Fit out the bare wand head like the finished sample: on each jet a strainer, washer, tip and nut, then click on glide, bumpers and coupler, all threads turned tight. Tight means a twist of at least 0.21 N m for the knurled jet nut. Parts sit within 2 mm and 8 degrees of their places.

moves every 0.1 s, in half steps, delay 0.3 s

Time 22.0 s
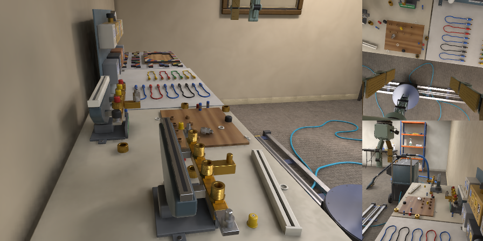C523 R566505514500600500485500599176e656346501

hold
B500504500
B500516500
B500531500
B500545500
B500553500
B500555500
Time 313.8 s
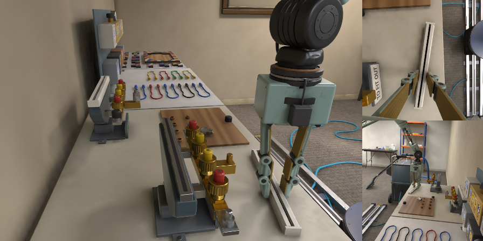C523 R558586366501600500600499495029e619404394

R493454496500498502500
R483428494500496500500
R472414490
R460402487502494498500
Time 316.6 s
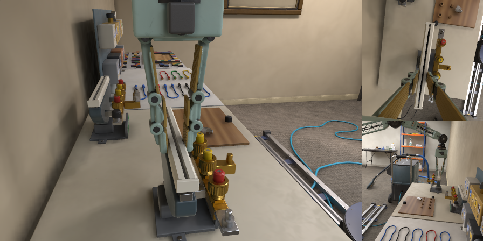C523 R503546347500600500599500515029e607429392

R500508500
R500506500
hold
hold
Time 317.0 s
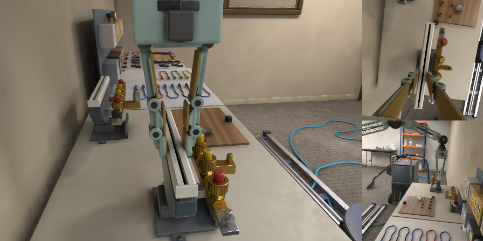C523 R503548347500600500599500515029e607431392

hold
R500502500
R500506500
R500512500
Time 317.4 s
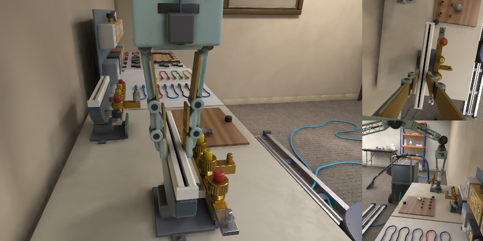C523 R503549347501600500599499515029e607431392

R500518498
R498522500
R500526500
R500530500
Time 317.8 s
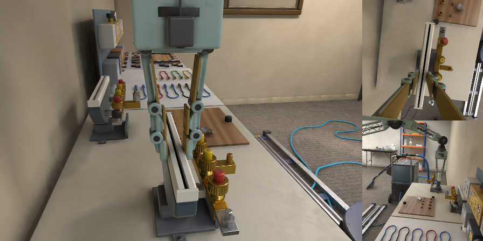C523 R503550347501600500599499515029e607431392

R500530498
hold
hold
R498520498
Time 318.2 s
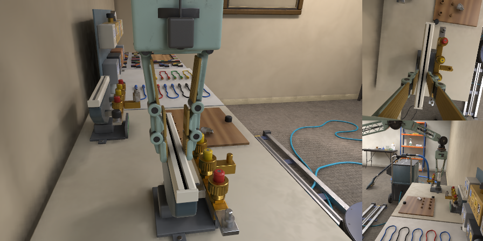C523 R503550347500600500599500515029e606432391

R498510498
R498502498
R498496498
R498494498
R498492498
hold
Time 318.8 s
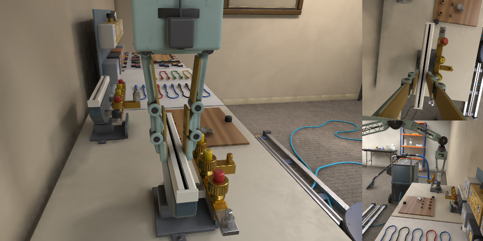C523 R503550347500600500599499515029e607432391

hold
R498492498500498500510
R498492498500498500508
hold
R500496500500500500500
R502490502500500500500
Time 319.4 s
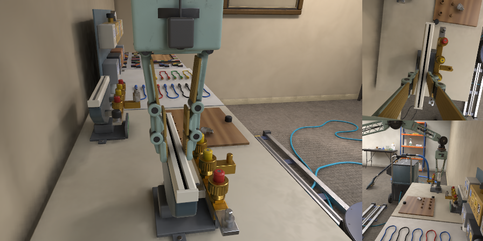C523 R503550347500600500599500515030e607432392

R501466504
R505436513500494500500
R510416527500484500500
R521422552500476500500
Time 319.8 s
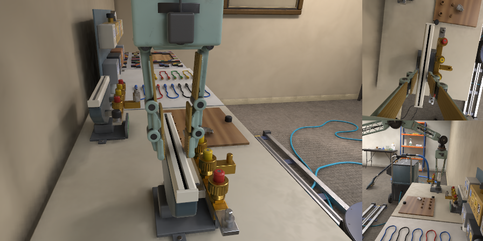C523 R503548347500600500599500516037e607431392

R531450581500472500500
R539490601500468498500
R540514607501464496500
R540528605501462496500
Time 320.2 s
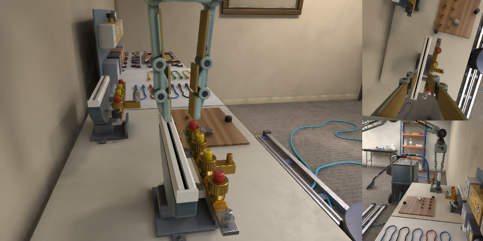C523 R506533355499600500596501528037e611417396

R539536603500462498500
R541538603502460498500
R541538603502458498500
R539540603503456497500
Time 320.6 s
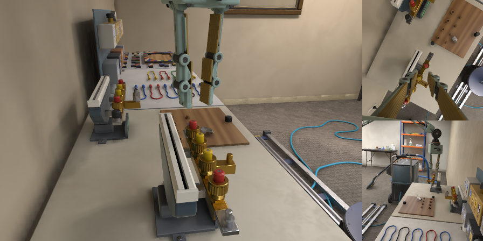C523 R515536377499600499586501552037e615400408

R540538605503456497500
R539538603502456498500
R541536603502456498500
R541538603502456498500
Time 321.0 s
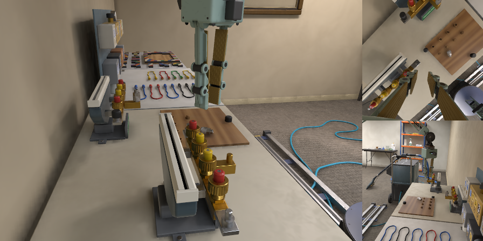C523 R523544398499600499565501576037e617392420

R539540603502458498500
R539538603502460498500
R541536603502460498500
R541540603502462498500
